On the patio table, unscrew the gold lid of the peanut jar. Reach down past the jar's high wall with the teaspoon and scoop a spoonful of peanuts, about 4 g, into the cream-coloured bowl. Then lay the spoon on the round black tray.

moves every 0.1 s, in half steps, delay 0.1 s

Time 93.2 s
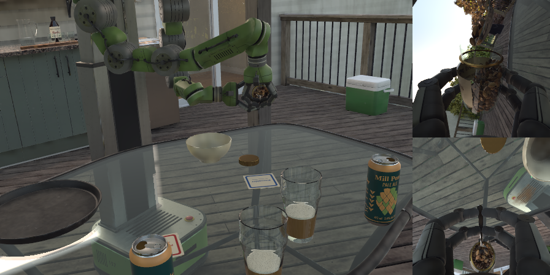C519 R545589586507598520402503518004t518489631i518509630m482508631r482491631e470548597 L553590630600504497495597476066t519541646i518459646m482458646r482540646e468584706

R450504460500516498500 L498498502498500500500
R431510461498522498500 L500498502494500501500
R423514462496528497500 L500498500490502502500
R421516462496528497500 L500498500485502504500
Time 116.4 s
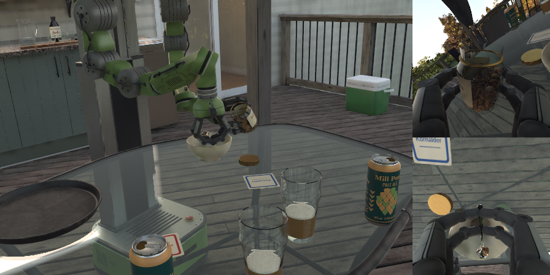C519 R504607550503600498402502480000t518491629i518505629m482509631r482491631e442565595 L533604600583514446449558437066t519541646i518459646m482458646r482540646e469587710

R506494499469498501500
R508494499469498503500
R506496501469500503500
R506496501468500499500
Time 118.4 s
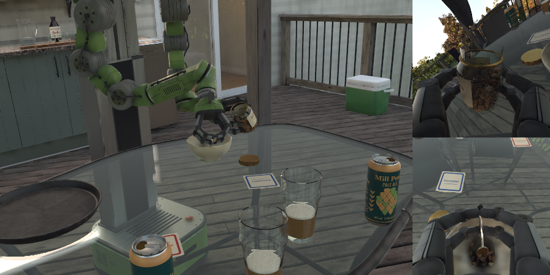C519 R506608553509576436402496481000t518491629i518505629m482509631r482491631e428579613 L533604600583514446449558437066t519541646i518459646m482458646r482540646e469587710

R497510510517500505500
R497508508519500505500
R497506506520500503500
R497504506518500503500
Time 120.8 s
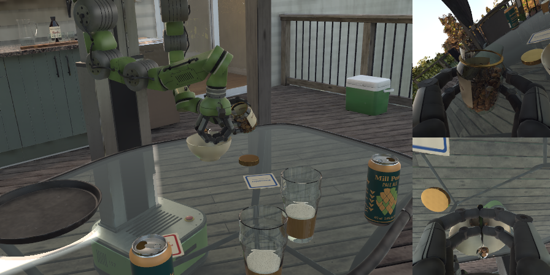C519 R506607553491599506403492476000t518491629i518505629m482509631r482491631e448559592 L533604600583514446449558437066t519541646i518459646m482458646r482540646e469587710

hold
R500498502500502500500
R508490503500508500500
R516480504500514500500
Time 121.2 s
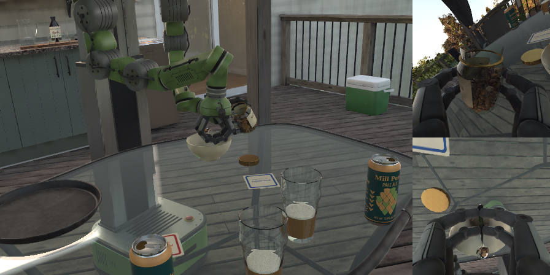C519 R506607553491599506403492479000t518491629i518505629m482509631r482491631e449558591 L533604600583514446449558437066t519541646i518459646m482458646r482540646e469587710

R523472508500522500500e517474495 Le500502500
R527468510500526498500e519466495 Le500504500
R529466510500526498500e519470495
R528466512502526500500e521470493 Le500502500
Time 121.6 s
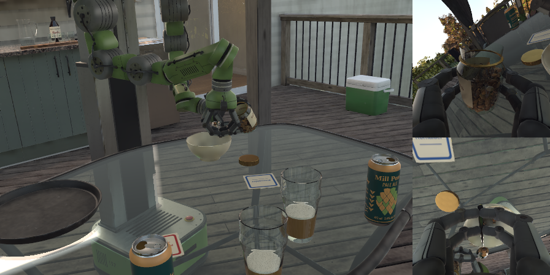C519 R512601555492599508400493496000t518491629i518505629m482509631r482491631e453553590 L533604600583514446449558437066t519541646i518459646m482458646r482540646e469587710

R528466514502528500500e521468495 Le500504500
R528468516500528498500e519468497 Le500506500
R529468519500526498500e518470501
R527468524498522500500e517474505 Le500500498
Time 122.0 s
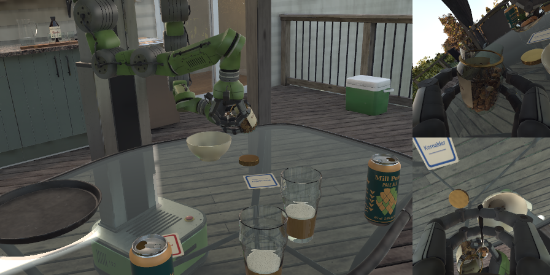C519 R519594558494599510402493517000t518491629i518505629m482509631r482491631e457546590 L533604600583514446449558437066t519541646i518459646m482458646r482540646e469588710

R520476542492514501500
R516488557486506502500
R511490558480500501500
R510490552478498499500
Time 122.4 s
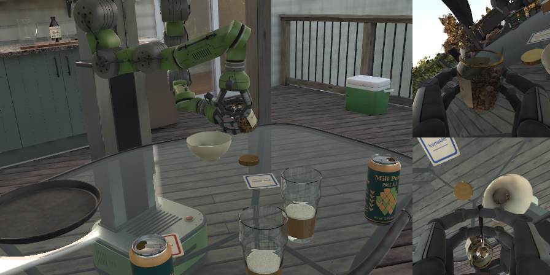C519 R523590568494600501403494523000t518491629i518505629m482509631r482491631e457545597 L533604600583514446449558437066t519541646i518459646m482458646r482540646e469588710

R507490533475496490500e480518539
R504490515474492482500
R501488506473492478500
R499488506473492476500
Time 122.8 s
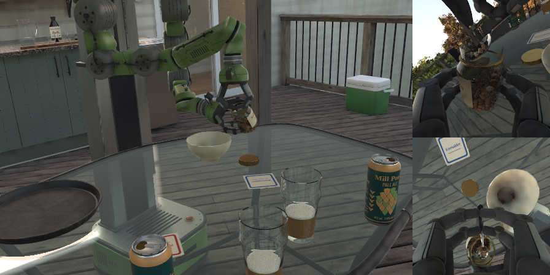C519 R525588572506598481402509519000t518491629i518505629m482509631r482491631e451551605 L533604600583514446449558437066t519541646i518459646m482458646r482540646e469588710

R498488510473490476500
R498488512473490478500
R498488512473492478500
R496490512473492478500
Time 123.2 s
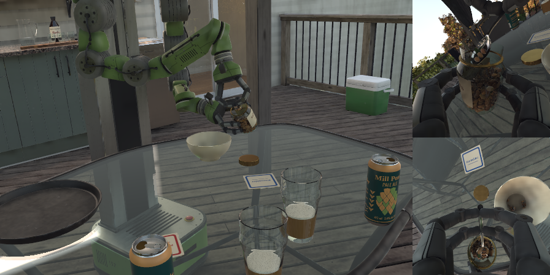C519 R525586574524590463405529509000t518491629i518505629m482509631r482491631e441560611 L533604600583514446449558437066t519541646i518459646m482458646r482540646e469588710

R498490510475488476500
R501492508475484476500
R501492508477482476500
R501492508479480477500
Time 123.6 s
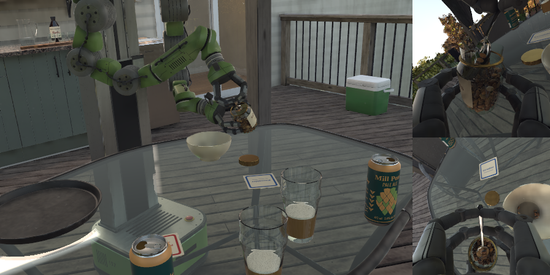C519 R526583575544576452411546492000t518491629i518505629m482509631r482491631e430569615 L533604600583514446449558437066t519541646i518459646m482458646r482540646e469588710

R501492508481478477500
R501494508481478477500
R499494508479480477500
R499494508480480475500
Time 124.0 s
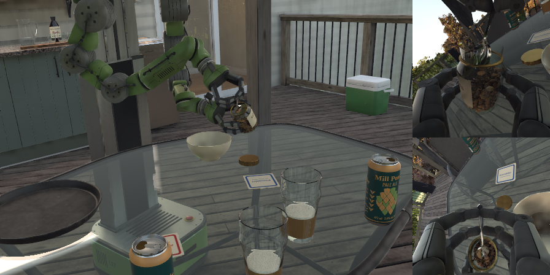C519 R527582577563560450423557471000t518491629i518505629m482509631r482491631e418575616 L533604600583514446449558437066t519541646i518459646m482458646r482540646e469588710

R498492510480478475500
R497492510479478477500
R497494510481480477500
R497496510481482479500
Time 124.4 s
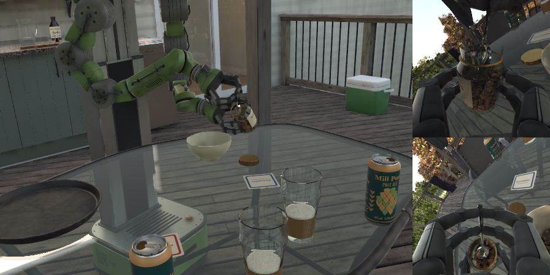C519 R528580579579540454440563451000t518491629i518505629m482509631r482491631e406579618 L533604600583514446449558437066t519541646i518459646m482458646r482540646e469588710

R497496508484486483500
R497496506490490488500
R497496504495494493500
hold
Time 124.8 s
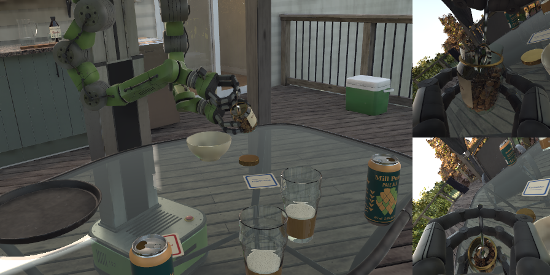C519 R527579580586530458450564442000t518491629i518505629m482509631r482491631e400581619 L533604600583514446449558437066t519541646i518459646m482458646r482540646e469588710

hold
hold
hold
Re504516499 Le500492498
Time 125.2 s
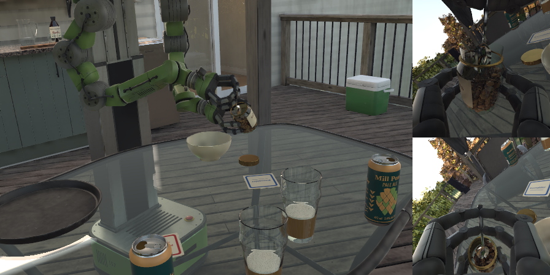C519 R527579580586529458450564442000t518491629i518505629m482509631r482491631e400581619 L533604600583514446449558437066t519541646i518459646m482458646r482540646e469588710

hold
R500498502e506522499 Le500496498
R498498500e509524497 Le500496500
R495486495502506502500e513512496
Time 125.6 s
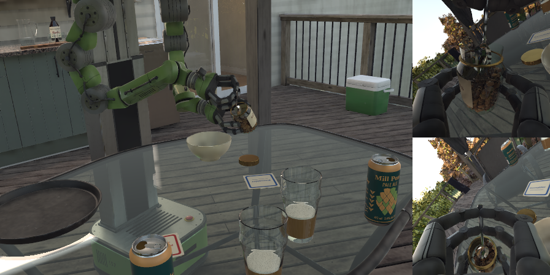C519 R527579580586529458450564442000t518491629i518505629m482509631r482491631e402585619 L533604600583514446449558437066t519541646i518459646m482458646r482540646e469587710

R490474488505514509500e521498495
R483460481508520513500
R476454474510526516500
R460464468512530516500
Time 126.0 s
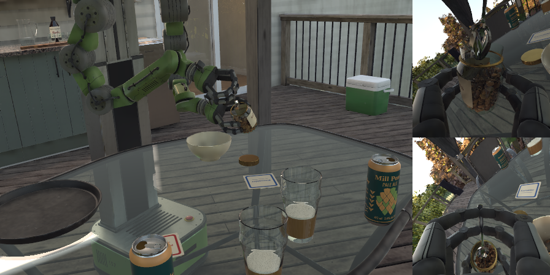C519 R524572576577538449437562453000t518491629i518505629m482509631r482491631e408584618 L533604600583514446449558437066t519541646i518459646m482458646r482540646e469586710

R447482464514532514500
R435500460516534513500
R428512457517534511500 L500496500
R424516454515534508500 L509498495498498502500
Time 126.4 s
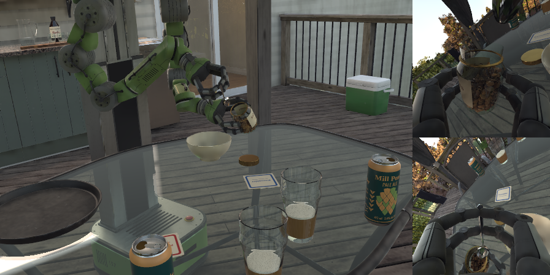C519 R511572567559551438424560476000t518491629i518505629m482509631r482491631e410581617 L534604600583514446449558437066t519541646i518459646m482458646r482540646e469586709

R424518454515536508500 L522498487493498503500
R426518454517536509500 L535498483491496505500
R428518455517534507500 L543500480489496506500
R428518455517534507500 L548500477487496508500
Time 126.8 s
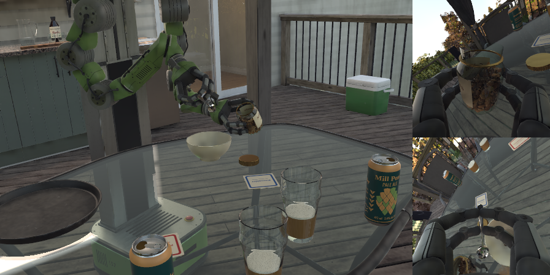C519 R495576557540562433418557503000t518491629i518505629m482509631r482491631e408579618 L541604596584513448449553432066t519541646i518459646m482458646r482540646e469587704

R428518457517536505500 L550500477487494508500
R426518456517536505500 L550498477489494508500
R426516456517534505500 L548498477489496508500
R426516454518534503500 L548498477487496508500
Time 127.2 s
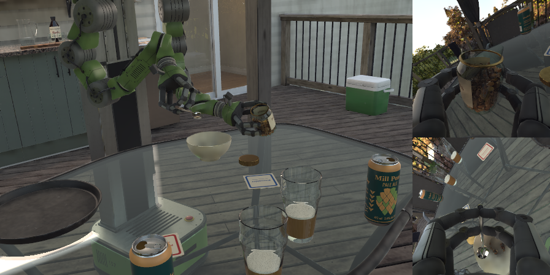C519 R479580547521572434421552531000t518491629i518505629m482509631r482491631e408578618 L552604591585514449449543426066t519541646i518459646m482458646r482540646e471588695

R426518454518534501500 L548500477487494508500
R426518454518534501500 L548498477487494508500
R426516454518534501500 L550498477487496508500
R424518454518534499500 L550498477487496508500
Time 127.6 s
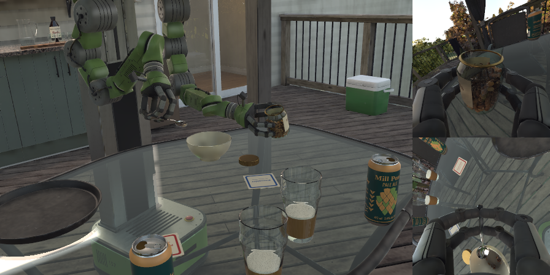C519 R462584537506581441432546557000t518491629i518505629m482509631r482491631e411576617 L563604586586514451450532420066t519541646i518459646m482458646r482540646e476588685

R424522454518532499500 L548500477489496508500
R424526454519532497500 L548498477489496508500
R422530454519532495500 L548498477486496510500
R422532454519532495500 L548498477487494508500
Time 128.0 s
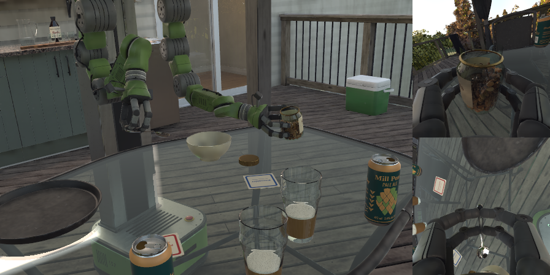C519 R446591527496589454450538578000t518491629i518505629m482509631r482491631e414575612 L574605580587515453450520416066t519541646i518459646m482458646r482540646e482587677

R422532454519532495500 L548498477487494508500
R422530452519532495500 L548498477489496508500
R420532451517532493500 L548498477489496508500
R419532451516532490500 L550498477487496508500
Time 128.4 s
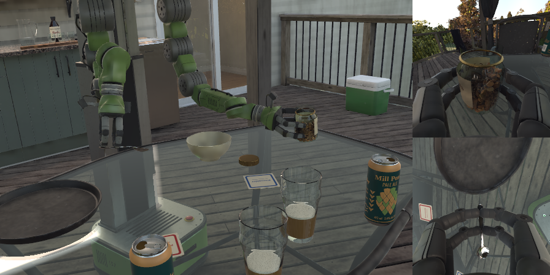C519 R429598516491595469472527592000t518491629i518505629m482509631r482491631e415573602 L585605575588516455453510412066t519541646i518459646m482458646r482540646e489584668

R419532451516532490500 L548498479487496508500
R419532451518530489500 L541502482491496507500
R417532451516530488500 L535506485493496505500
R415534450514530488500 L528512486
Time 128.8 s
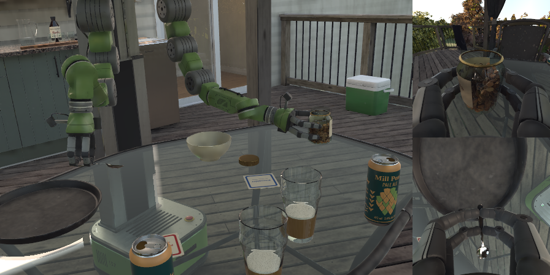C519 R411606505494599484496515599000t518491629i518505629m482509631r482491631e411571588 L595607570588517456455501410066t519541646i518458646m482458646r482540646e496580660

R415534450514530486500 L524516490
R415534450515530484500 L524518491
R420534453512528486500 L523518493
R441542465508522489500 L517516495
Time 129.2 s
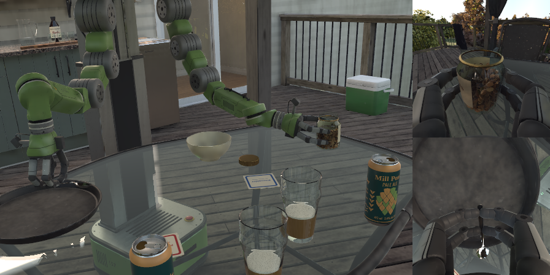C519 R393614495504600497519502598000t518491629i518505629m482509631r482491631e403567572 L600611567588517456456500410066t519541646i518458646m482458646r482540646e501577654

R463546478503514492500 L510514498
R485542492 L506512501
R498534500 L504508503
R501526504498500502500 L502506502
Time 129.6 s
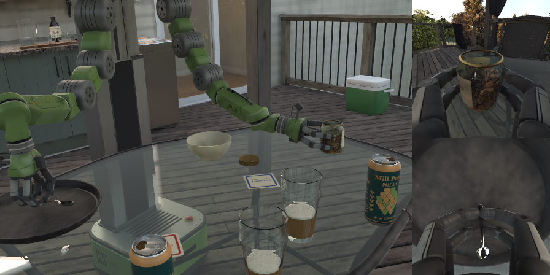C519 R388624492507600499525499597000t518491629i518505629m482509631r482491631e400568568 L602614567588517456456500410066t519541646i518458646m482458646r482540646e504575652

R501518504 L502506502
R500510502 L500504502
hold
hold
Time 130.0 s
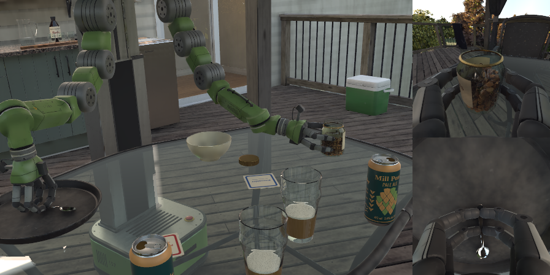C519 R388627491507600498525500597000t518491629i518505629m482509631r482491631e400569568 L602615566588517456456500410066t519541646i518458646m482458646r482540646e504574651

hold
hold
hold
Rt500499500i500502500m500498498r500502498 Lt500470493i500542488m500543488r500460489
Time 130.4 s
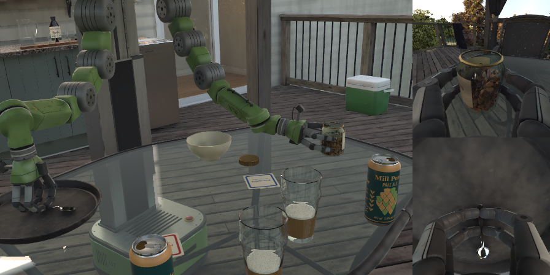C519 R388627492507600498525500597000t518491629i518505629m482509631r482491631e400569568 L602615566588517456456500410066t519541646i518458646m482458646r482540646e504574651

Rt500494501i500508501m500504499r500496499 Lt500493500i500515499m500515499r500487499
Rt500491501i500512502m500508500r500491500 Lt500513501i500489501m500489501r500512501
Rt500491502i500511502m500510501r500491500 Lt500517500i500483500m500484500r500518500
Rm500507501 Lt500518499i500481499m500481499r500519499
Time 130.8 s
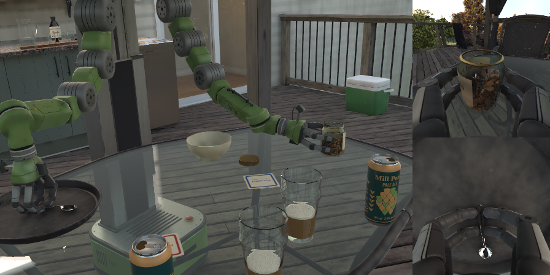C519 R388627492507600498525500597016t518483630i518515630m482515631r482485630e400569568 L602616566588517456456500410083t519551647i518451648m482451648r482549647e504574651

Lt500509499i500489499m500489499r500511499
Lt500502500i500497500m500497500r500503500
Li500501500m500501500
Lr500499500
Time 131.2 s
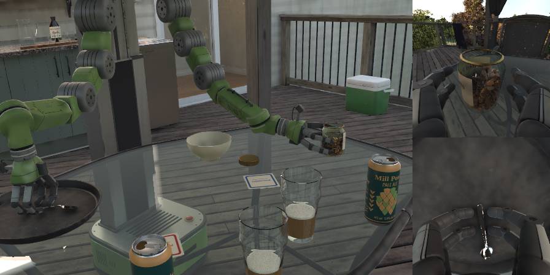C519 R388627492507600498525500597021t518481631i518518631m482519631r482482630e400569568 L602616566588517456456500410102t519559646i518441647m482441647r482559647e504574651

R500496502i500501500r500499500 Lt500499500r500499500
R500484502t500498500i500503500m500502500r500497500
R497470504t500500499i500501500m500501500r500499500
R497456504t500494500i500506500m500506500r500494500
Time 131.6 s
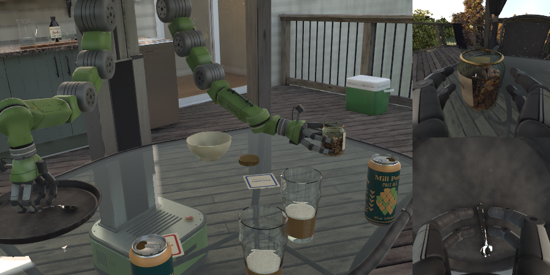C519 R388624492507600498525500597024t518480631i518520631m482520631r482480630e400569568 L602616566588517456456500410100t519558647i518442647m482442647r482558647e504574651

R497444504t500490500i500511500m500511500r500490500 Lt500502500i500498500m500498500r500502500
R495428503t500490500r500490500 L493496507t500506500i500494500m500494500r500506500
R495418503 L482494511
R496424501t500498500 L474494514
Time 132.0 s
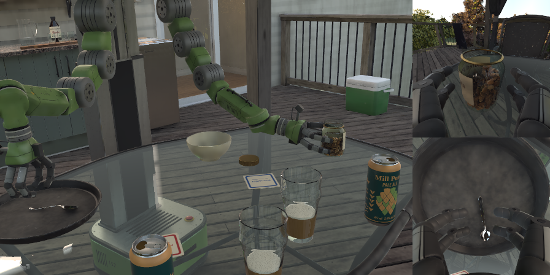C519 R387610492506600498525501597044t518470631i518530631m482530631r482470631e399563567 L601615567588517456456500410109t519563647i518438647m482437647r482563647e503576653

R498442502 L469492517
R499466504 L456488524
L441486531
L429484538
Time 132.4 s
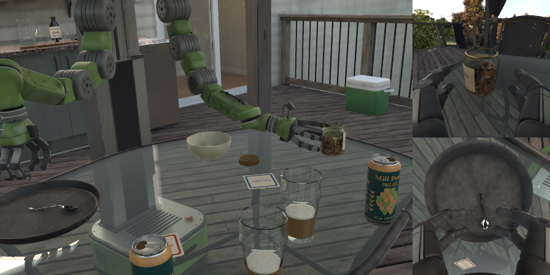C519 R387602492507600498525500597045t518470631i518531631m482531631r482469631e399559566 L591614572588517456456500410112t519564646i518436647m482436647r482564647e494583661

L427482539
L438486533
R500498502 L454490523
L476494514
